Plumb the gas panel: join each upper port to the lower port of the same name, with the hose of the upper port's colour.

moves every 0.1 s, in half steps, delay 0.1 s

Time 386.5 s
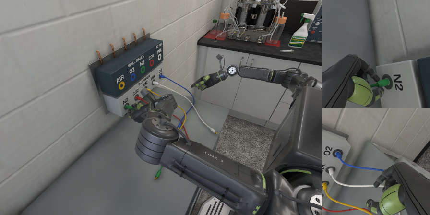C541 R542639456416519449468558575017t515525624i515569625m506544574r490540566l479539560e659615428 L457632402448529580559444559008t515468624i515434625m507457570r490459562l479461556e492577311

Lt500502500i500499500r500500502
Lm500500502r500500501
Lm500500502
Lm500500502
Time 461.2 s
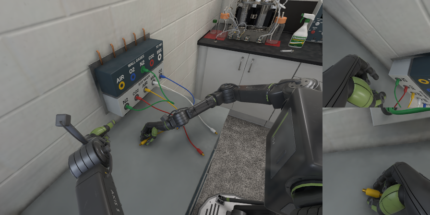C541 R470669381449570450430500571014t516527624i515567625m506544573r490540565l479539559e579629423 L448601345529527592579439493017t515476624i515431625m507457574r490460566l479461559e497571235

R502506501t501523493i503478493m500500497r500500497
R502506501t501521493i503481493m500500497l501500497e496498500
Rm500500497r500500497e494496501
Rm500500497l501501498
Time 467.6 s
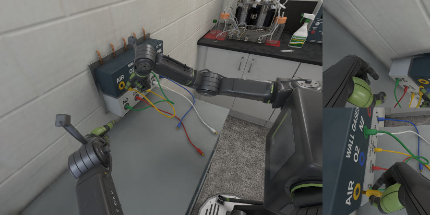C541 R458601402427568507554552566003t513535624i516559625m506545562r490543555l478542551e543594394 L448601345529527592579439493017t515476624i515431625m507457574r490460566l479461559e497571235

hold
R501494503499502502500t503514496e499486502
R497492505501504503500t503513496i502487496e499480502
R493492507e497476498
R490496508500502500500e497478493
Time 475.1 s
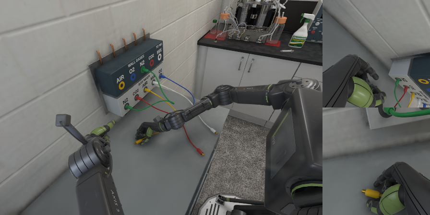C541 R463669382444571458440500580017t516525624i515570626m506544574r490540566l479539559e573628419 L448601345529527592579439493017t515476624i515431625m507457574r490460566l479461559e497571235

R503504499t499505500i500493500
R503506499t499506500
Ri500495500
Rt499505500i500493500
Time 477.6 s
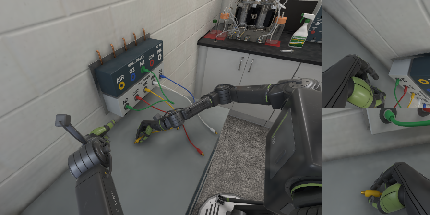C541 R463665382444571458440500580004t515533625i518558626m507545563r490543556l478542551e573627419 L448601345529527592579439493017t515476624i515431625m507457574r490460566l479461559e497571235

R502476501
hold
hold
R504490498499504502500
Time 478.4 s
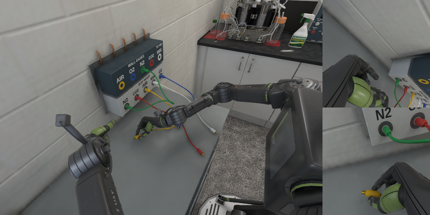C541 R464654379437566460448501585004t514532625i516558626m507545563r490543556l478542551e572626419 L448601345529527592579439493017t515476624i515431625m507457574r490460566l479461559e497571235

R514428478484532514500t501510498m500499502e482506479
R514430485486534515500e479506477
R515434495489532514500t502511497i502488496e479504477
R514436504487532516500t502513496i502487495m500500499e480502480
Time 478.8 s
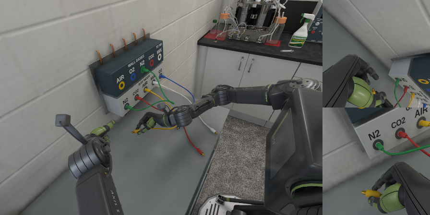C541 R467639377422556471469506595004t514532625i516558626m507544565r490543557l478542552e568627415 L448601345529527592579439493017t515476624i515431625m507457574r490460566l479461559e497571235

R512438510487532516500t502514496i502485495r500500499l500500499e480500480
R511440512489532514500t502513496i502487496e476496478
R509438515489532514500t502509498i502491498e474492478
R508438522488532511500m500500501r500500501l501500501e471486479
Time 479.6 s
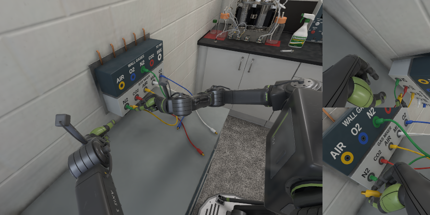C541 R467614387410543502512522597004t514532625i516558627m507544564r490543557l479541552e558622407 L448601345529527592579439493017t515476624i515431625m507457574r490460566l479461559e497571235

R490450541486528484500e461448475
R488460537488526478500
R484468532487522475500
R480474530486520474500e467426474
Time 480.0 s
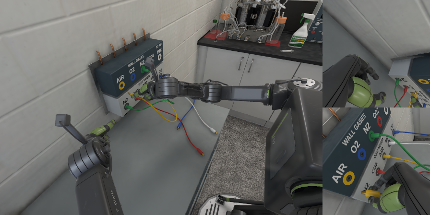C541 R465605395418555515535527590004t514532625i516558627m507544564r490542557l479541552e550611402 L448601345529527592579439493017t515476624i515431625m507457574r490460566l479461559e497571235

R480478527485520476500e470414476
R481482526485520479500t503510497i501490496m500500501r500500501l500500501e476426468
R483488520486518484500t503511497i501488496r499500500e476436460
R487492513490512489500t503510497i501490496m500500499l500501499e485450469 Le498502503
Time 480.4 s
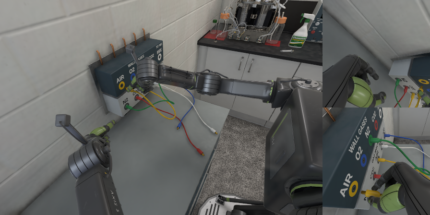C541 R460602401431570519552529580004t514532625i516558626m507544565r490542558l478541553e543595396 L448601345529527592579439493017t515476624i515431625m507457574r490460566l479461559e497571235

R493494510493508493500m500500499l500500499e492462478
Rt502509498i501491497
Rm500500501
Rl501500501
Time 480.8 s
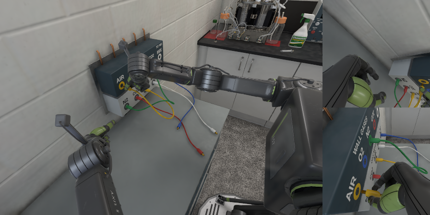C541 R458601403436574520558530576004t515532625i516558626m507545564r489542557l478541552e542587392 L448601345529527592579439493017t515476624i515431625m507457574r490460566l479461559e497571235

Rr500500501
hold
hold
R501494503499498497500
R500492504496494495500
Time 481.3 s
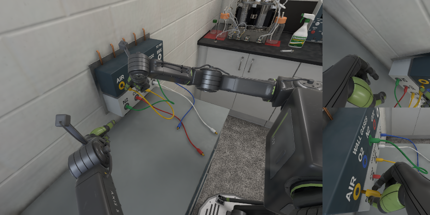C541 R458601403436574520558530576004t515532625i516558626m507545565r490542558l479541553e542588392 L448601345529527592579439493017t515476624i515431625m507457574r490460566l479461559e497571235

R497492505496492495500e499476497
R496494507496494495500e499472494
R496494507498496496500e499480490
R495496504e495486485
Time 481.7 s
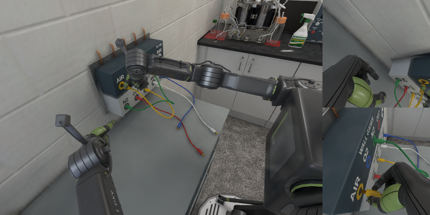C541 R457600404438577515555530578004t515532625i516558626m507545565r490542558l479541553e542584391 L448601345529527592579439493017t515476624i515431625m507457574r490460566l479461559e497571235

R495498504e496484488
R495496504e497486486
R497496505e498488489
R497498505t502510497i502488496e498488489
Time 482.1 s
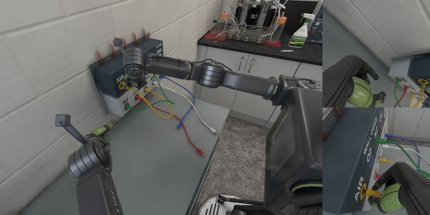C541 R455600404438577514555530578004t514533625i516559626m507545565r490542558l479541553e541581390 L448601345529527592579439493017t515476624i515431625m507457574r490460566l479461559e497571235

Rt502511497i502487496m500500499r500500499l500500499
Rt503512496i502485495r500500498
Rt504513496i503484495m500500498r500501498l500501498
Rt504514496i503483494
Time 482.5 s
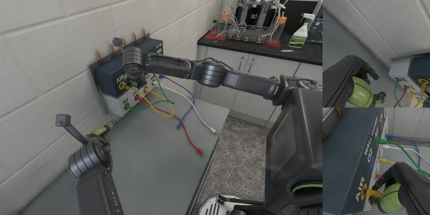C541 R455600405438577515555530578003t513534624i516559626m507545564r490543557l478541552e541579389 L448601345529527592579439493017t515476624i515431625m507457574r490460566l479461559e497571235

Rt504515496i503482494
Rr500500499
R499500502
hold
R498500503e499492494
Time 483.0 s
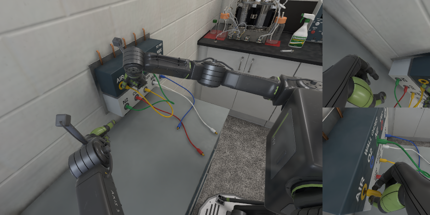C541 R455600405438577514555530578003t513534625i516559627m507545563r490543556l478542551e541579389 L448601345529527592579439493017t515476624i515431625m507457574r490460566l479461559e497571235

Re498488496
R498500503
hold
hold
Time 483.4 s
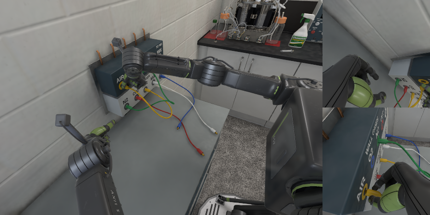C541 R454600405438577515555530578003t514534625i516559627m507545563r490543556l478542551e541578389 L448601345529527592579439493017t515476624i515431625m507457574r490460566l479461559e497571235

hold
R502498501t503511497i502487496
R504498500500500500500t501504499i501495499
R504498500t500499500i500501500
Rt500497500i500503500
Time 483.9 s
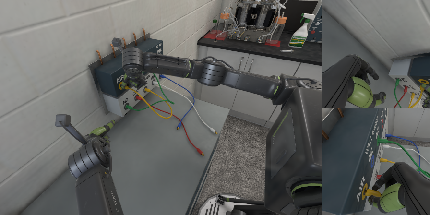C541 R454600405438577515555529578005t514533625i515560627m507545563r490543556l478542551e541578389 L448601345529527592579439493017t515476624i515431625m507457574r490460566l479461559e497571235

Rt500495500i499504499
Rt501492499i499508498m500500502r500498504l500498504
R506498499502500504500t501496500i499506499m500499507r500499504l500499503e503494507
R508500498505498508500t501499500i500503500m499499505r500498507l501498506
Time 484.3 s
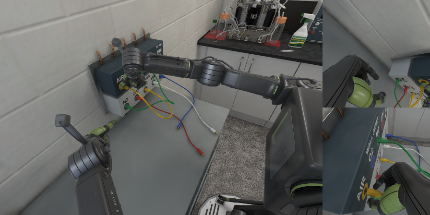C541 R454600404438577515555529578015t514526624i515567625m507544566r490541559l478540554e542578390 L448601345529527592579439493017t515476624i515431625m507457574r490460566l479461559e497571235

R512500500507496514500i500499500l501500503
R513504501510494521500m500499504r500500503l500500503
R513506499513492525500m500499504r500500502l500500502
R514508497511492526500r500500502
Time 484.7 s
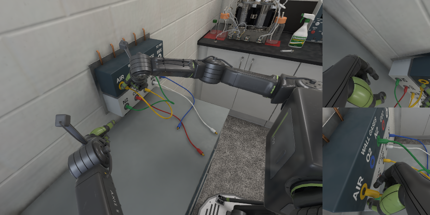C541 R455600404429568517549530582013t515527625i515567626m506542570r490541564l478540557e544581398 L448601345529527592579439493017t515476624i515431625m507457574r490460566l479461559e497571235

R514506497511492526500m500500502
R513504499514492526500i500499500m500501502r500500501l501500501
R513504499514492526500
R513506499511492524500e519536526
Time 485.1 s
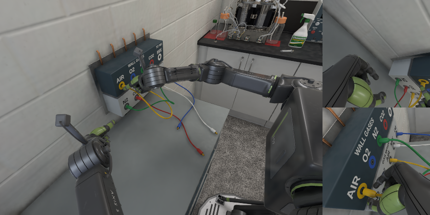C541 R457601404415549519536530588013t515527625i515567626m507543573r490541566l479540559e551590410 L448601345529527592579439493017t515476624i515431625m507457574r490460566l479461559e497571235

R508504498508494517500l500499501e514534516
R506502499505496510500
R504500500e502514501
Re498512496
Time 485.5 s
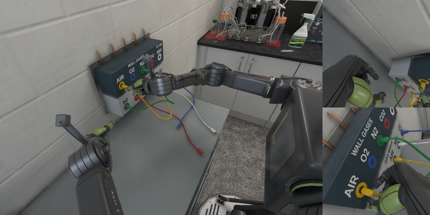C541 R458602403410540517531529591013t515527625i515566626m506543574r490540566l478539560e553594412 L448601345529527592579439493017t515476624i515431625m507457574r490460566l479461559e497571235

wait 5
R503496502
hold
hold
hold
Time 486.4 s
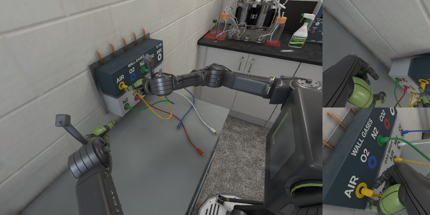C541 R458602403410540517531529591013t515527625i515566626m506543574r490540566l478539560e553596412 L448601345529527592579439493017t515476624i515431625m507457574r490460566l479461559e497571235

hold
R503498502t500506500i500494500
R501500503
Rt500506500i501494500e498508496
Rt500501500i501494500
R503498502i501494500
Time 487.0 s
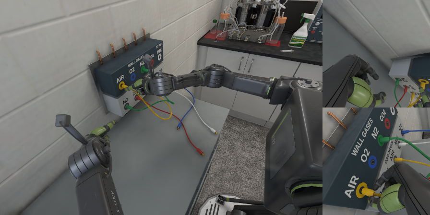C541 R458602403410540517531529591005t515532625i516559626m506543574r490540566l478539560e553597412 L448601345529527592579439493017t515476624i515431625m507457574r490460566l479461559e497572235

hold
Rt502519495i503484494m500500499r500500499l501501499
Rt504534486i506470484m500500497r500500497l501500497
Rt506544477i508461475l501500497
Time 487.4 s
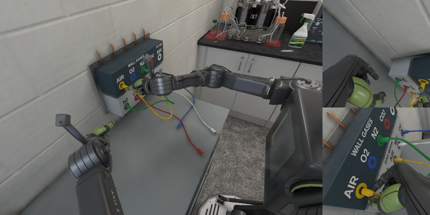C541 R458602404410541517531529591002t515532625i517556626m506543573r490541565l479539559e553596412 L448601346529527592579439493017t515476624i515431625m507457574r490460566l479461559e497571235

Rm500500497r500500497l501500497
Rm500500497r500500497l501500497
Rm500500497
Rt507542477m500500497r500500497l500500498
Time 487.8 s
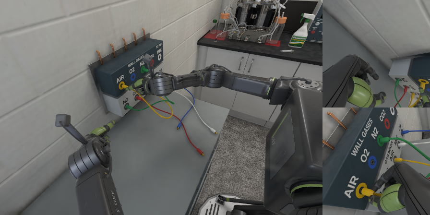C541 R458602404410540517531529591001t514534625i516556626m507543569r490540561l479539555e553596412 L448601345529527592579439493017t515476624i515431625m507457574r490460566l479461559e497571235

hold
Ri509461475m500500497r500501497l500501498
hold
Rm500500497l500501498
R501496503e495510492
R499494502m500501498r499501499l500501499
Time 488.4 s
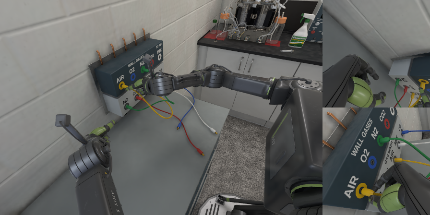C541 R458602404410540517531529591001t514534625i516556626m507543565r490541557l479540552e553596412 L448601345529527592579439493017t515476624i515431625m507457574r490460566l479461559e497571235

R495494504
R492494505e491510487
R488492507t507542477m500501499r500501499l500501499e491508487
R483494508e494498491
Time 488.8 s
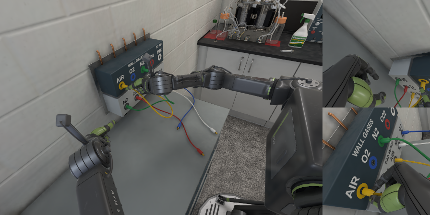C541 R457601404410541517531529590001t513535624i516557626m507545563r490542557l478541551e552599410 L449601345529527592579440493017t515476624i515431625m507457574r490460566l479461559e497571235

R479494510501500503500
R476494511
R477496509
R480496509
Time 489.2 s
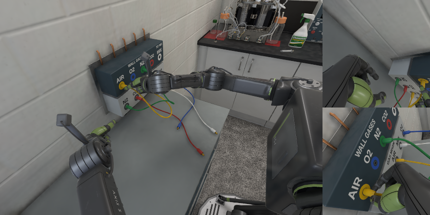C541 R456601405411541518531529590001t510535624i516557626m507545562r490542556l478542550e551598409 L449601345529527592579440493017t515476624i515431625m507457574r490460566l479461559e497571236

R480496509
hold
hold
R486498507
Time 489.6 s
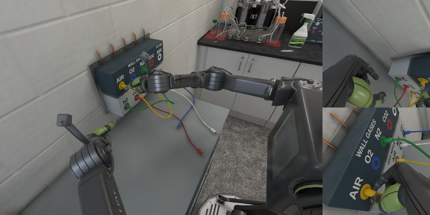C541 R456601405411541518532529590001t509536624i516558626m507545562r490543556l478542550e551598408 L449601345529527592579440493017t515476624i515431625m507457574r490460566l479461559e497571236

R491498506
R498498503
R504498500
R508496498
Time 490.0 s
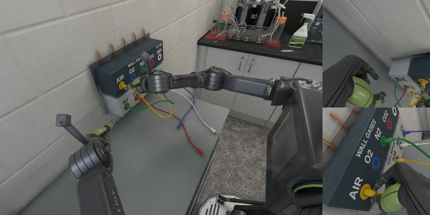C541 R456601404410541518531529590001t510536624i516558626m507545562r490543556l478542550e551598409 L448601345529527592579439493017t515476624i515431625m507457574r490460566l479461559e497571235

R509496497
hold
R508496498
hold
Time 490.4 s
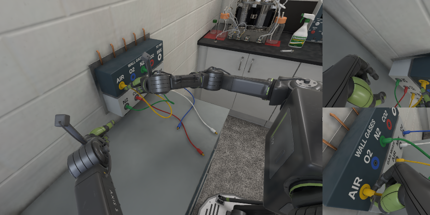C541 R456601404410540518531529590001t511536624i516558626m507545562r490543556l478542550e551599410 L448601346529527592579439493017t515476624i515431625m507457574r490460566l479461559e497571235

R508496498
R504496500500500500500
hold
hold
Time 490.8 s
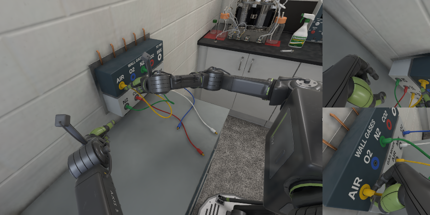C541 R456601404410540518532529590001t511536624i516558626m507545562r490543556l478542550e551599410 L448601345529527592579439493017t515476624i515431625m507457574r490460566l479461559e497571235

hold
Rt510541478r500501500
Rt509533484i507467482m500500502r500500501l500499501
Rt506512495i503488494m500498506r500497503l500499503
Rt505493500i500507499m500499507r500498506l501497506
Rt504489500i498512499m500499508r500499508l501498505
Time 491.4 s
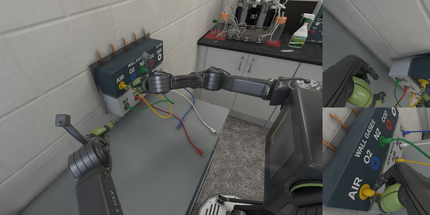C541 R456601404410540518531529590002t512534624i517558625m507544566r490541558l478541552e551599410 L448601345529527592579439493017t515476624i515431625m507457574r490460566l479461559e497571235

Rt504489501i498512500r500500507
Rt501493501i499507501m499499504l500500502
Rt500498500i500501500m499500502
Rt499501500i500499500l500500502
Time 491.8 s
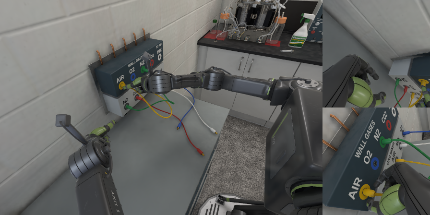C541 R457600404410540518531529590018t516524624i515570625m507543573r490540565l478539557e552599410 L448601345529527592579439493017t515476624i515431625m507457574r490460566l479461559e497571235

hold
R504498500l501500502
R510494499
R518486498
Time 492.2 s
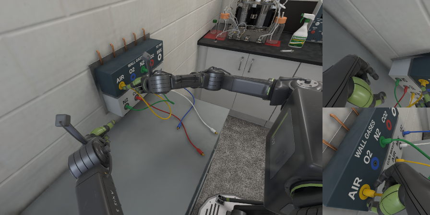C541 R457601404410540518531529590017t515525624i515569625m506543574r490540566l479539559e552599410 L448601345529527592579439493017t515476624i515431625m507457574r490460566l479461559e497571235

R532476495
R543468489
R553466484
R558468480e512488518
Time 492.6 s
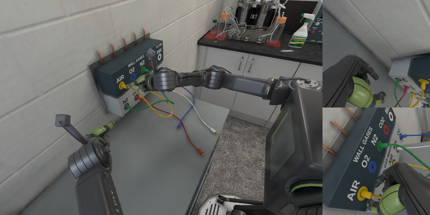C541 R462596403410540518531529590017t515525624i515569625m506543574r490540566l479539560e553598412 L448601345529527592579439493017t515476624i515431625m507457574r490460566l479461559e497571235

R550476482e509488513
R535484489e506494509
R518492495e500500500
R508494498
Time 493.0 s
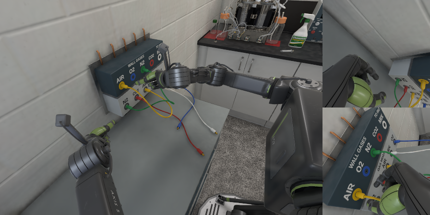C541 R472592399410540518531529590017t515525624i515569625m506543574r490540566l479539560e555596415 L448601345529527592579439493017t515476624i515431625m507457574r490460566l479461559e497571235

hold
hold
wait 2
R502498501
R500498500
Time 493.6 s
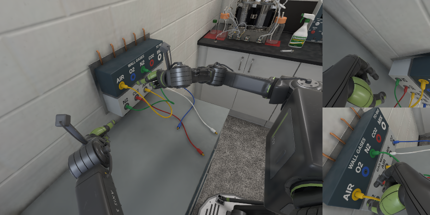C541 R473591399410540518531529590017t515525624i515569625m506543574r490540566l479539560e555596415 L448601345529527592579439493017t515476624i515431625m507457574r490460566l479461559e497571235

hold
R503498499
R504498500
hold
R506498502500498500500
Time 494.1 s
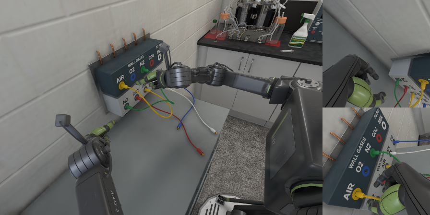C541 R472591399410540518531529590017t515525624i515569625m506543574r490540566l479539560e555596414 L448601345529527592579439493017t515476624i515431625m507457574r490460566l479461559e497571235

R511500502500494500500
R517504504501488498500
R525508506502482497500
R533510507502476497500
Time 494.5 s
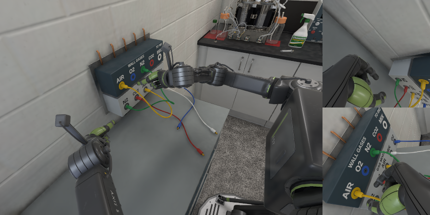C541 R474592399410541514527529592017t515525624i515569625m506543574r490540566l479539560e557597417 L448601345529527592579439493017t515476624i515431625m507457574r490460566l479461559e497571235

R540514509502468497500
R544518509503464495500
R545520508504464493500e572516554
R546520506504462493500e577512550
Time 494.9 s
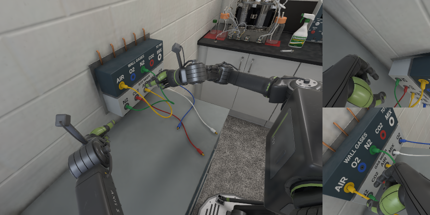C541 R481595399410543495507526596017t515525624i515569625m506543574r490540566l479539560e568602426 L448601345529527592579439493017t515476624i515431625m507457574r490460566l479461559e497571235

R545522508503462495500e580516542
R543522507505464496500e584514540
R543524507505464496500
R543522507505462496500
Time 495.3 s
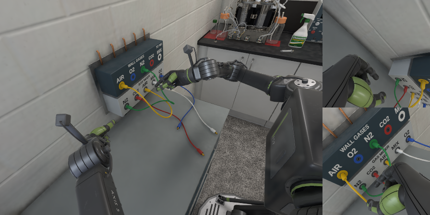C541 R491601400417548472482523595017t515525624i515569625m506543574r490540566l479539560e585604436 L448601346529527592579439493017t515476624i515431625m507457574r490460566l479461559e497571235

R543524507507462497500
R542524505507464497500
R542524505507464497500
R541524507507462497500
